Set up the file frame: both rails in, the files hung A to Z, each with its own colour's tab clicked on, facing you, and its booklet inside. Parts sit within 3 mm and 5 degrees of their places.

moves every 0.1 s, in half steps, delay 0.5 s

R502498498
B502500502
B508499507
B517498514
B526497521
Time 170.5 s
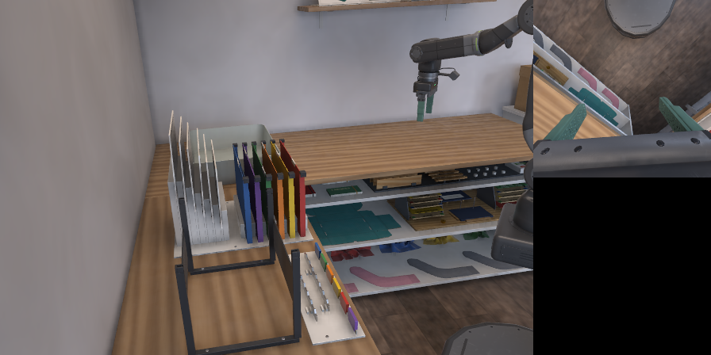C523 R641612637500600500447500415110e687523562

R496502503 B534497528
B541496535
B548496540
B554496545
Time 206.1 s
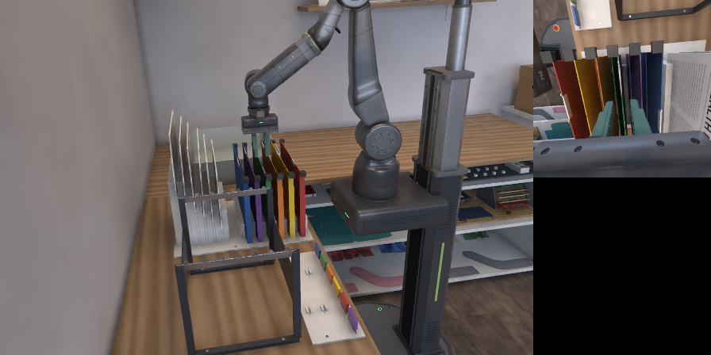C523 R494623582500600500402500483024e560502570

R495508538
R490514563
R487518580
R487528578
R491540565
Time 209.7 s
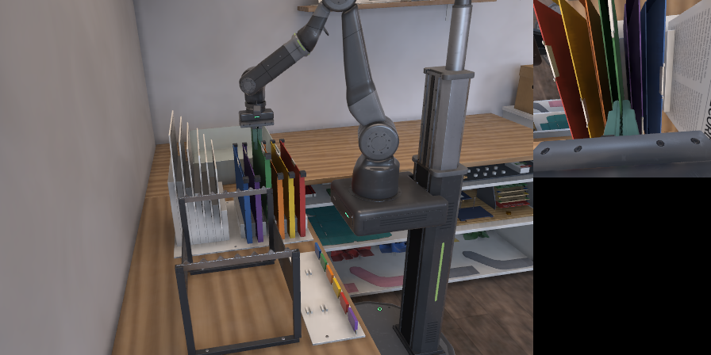C523 R490621603499600500402499483001e554503576

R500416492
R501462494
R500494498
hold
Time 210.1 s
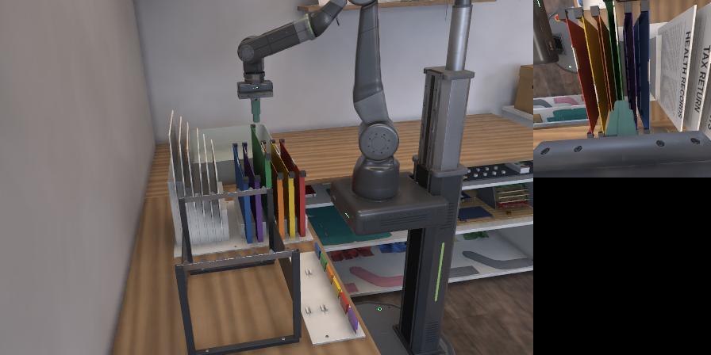C523 R491595603499600500402499483000e571500573

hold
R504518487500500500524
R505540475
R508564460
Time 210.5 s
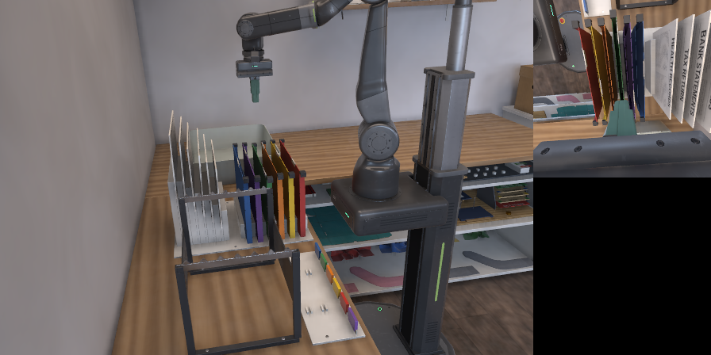C523 R491584602499600500402499482000e575500573

R508582447
R511592441
R511594441
R511592443500500500500
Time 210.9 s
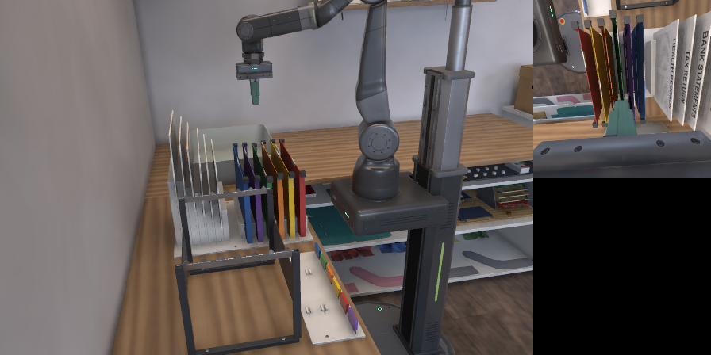C523 R491586601499600500402499483000e575500573

R509590445
R507572456
R506550468
R505526483
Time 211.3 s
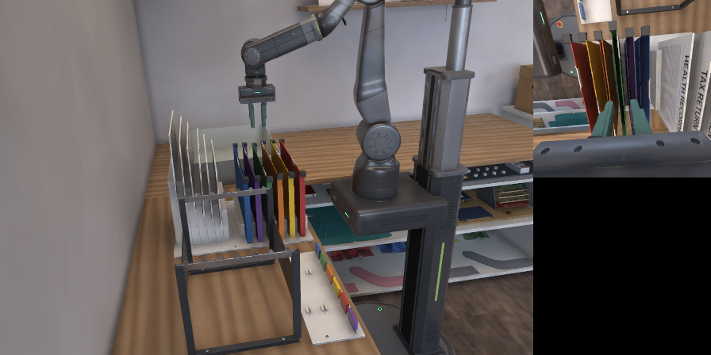C523 R493604590500600500402500482024e572500572

hold
hold
hold
hold
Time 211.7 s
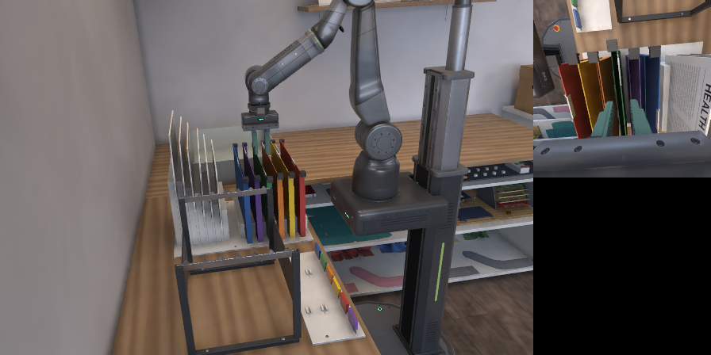C523 R494622579500600500402500482024e562501569

hold
R500500500
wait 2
R500498500
hold
R501500504
R500504518
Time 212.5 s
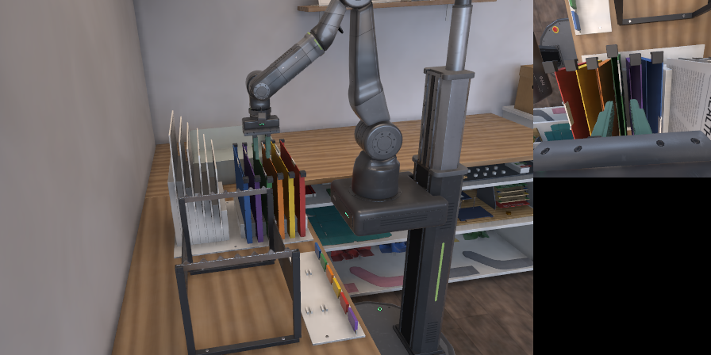C523 R495623578500600500402500483024e562501569

R495508538
R490512561
R487518580
R489528580
R491540565
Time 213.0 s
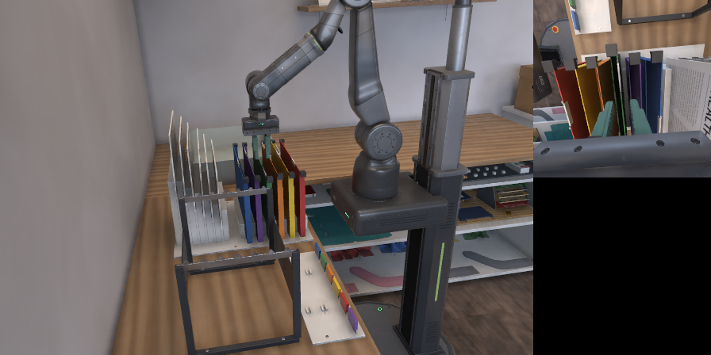C523 R494623579500600500402500482024e562502569

R495552538
R498560513
R502552500
R502536500
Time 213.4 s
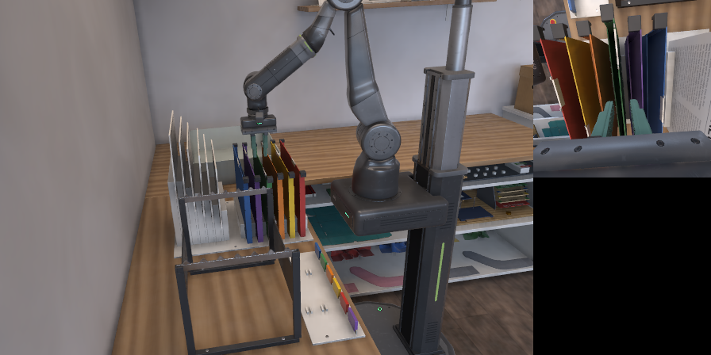C523 R492627592500600500402500483024e556503572

R504518499500500500500
hold
hold
hold
